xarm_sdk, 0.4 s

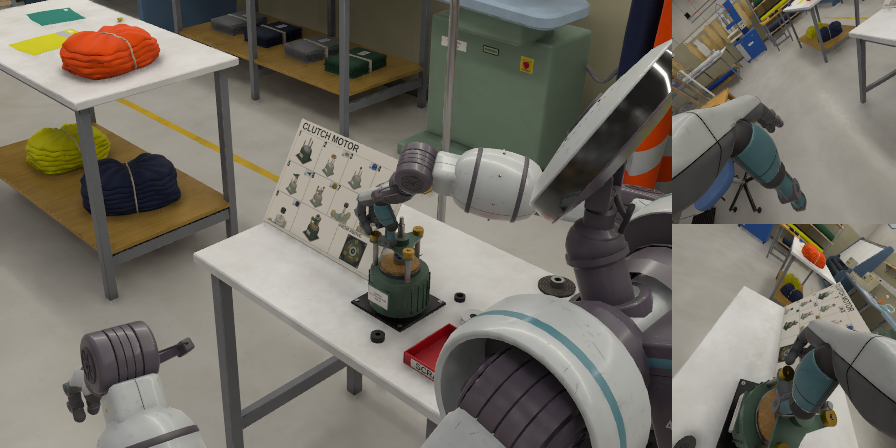R 840 -360 930, -1 -1 -100, 98 -21 -1, 19, tips 24 31 134, 25 86 135, 9 55 93. L 635 436 1001, 0 0 -100, -100 0 0, 119, tips 21 13 152, 30 -130 154, 6 -130 154. Base. Camera -319 856 1924, 63 -60 -49, -69 -73 0
right.set_servo_cartesian([840.5, -360.4, 929.6, -179.4, 0.8, 77.8])
right.set_gripper_position(138)
right.move_thumb(24.0, 30.8, 133.5)
right.move_index(25.3, 86.3, 135.4)
right.move_middle(8.8, 54.6, 93.1)
left.set_servo_cartesian([635.0, 436.1, 1001.2, 180.0, 0.0, -90.0])
left.set_gripper_position(850)
left.move_thumb(21.4, 13.5, 151.9)
left.move_index(29.9, -129.6, 153.6)
left.move_middle(5.8, -130.1, 154.5)
base.move(0.0, 0.0, 0.0)

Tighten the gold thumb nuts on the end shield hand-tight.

right.set_servo_cartesian([841.5, -361.1, 928.5, -179.5, 0.7, 77.7])
right.set_gripper_position(118)
right.move_thumb(24.0, 33.7, 133.3)
right.move_index(25.3, 82.3, 135.4)
right.move_middle(8.8, 54.9, 92.3)
left.set_servo_cartesian([634.8, 436.0, 1001.0, 180.0, 0.0, -90.0])
base.move(-0.1, 0.0, 0.0)
